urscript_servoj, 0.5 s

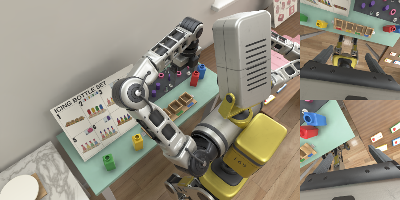R joints 89 109 -72 126 -79 104 -142, 240 -440 178, 0 0 -100, -34 -94 0, 110. L joints 135 15 -86 98 136 -98 85, 282 0 362, 0 0 -100, -4 -100 0, 99. Torso joints 414. Base. Camera -37 497 947, 43 -43 -79, -70 -71 0
servoj([1.5560, 1.9107, -1.2555, 2.2051, -1.3813, 1.8096, -2.4743]) # right
rq_move(0) # right
servoj([2.3578, 0.2701, -1.4980, 1.7075, 2.3681, -1.7131, 1.4855]) # left
rq_move(26) # left
set_torso([0.414])
set_base([0.000, 0.000, 0.0000])

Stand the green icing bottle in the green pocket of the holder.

servoj([1.5556, 1.9113, -1.2560, 2.2062, -1.3823, 1.8089, -2.4740]) # right
servoj([2.2403, 0.6576, -1.5501, 2.0573, 2.2400, -1.6946, 1.2937]) # left
rq_move(49) # left
set_base([0.000, 0.000, -0.0001])
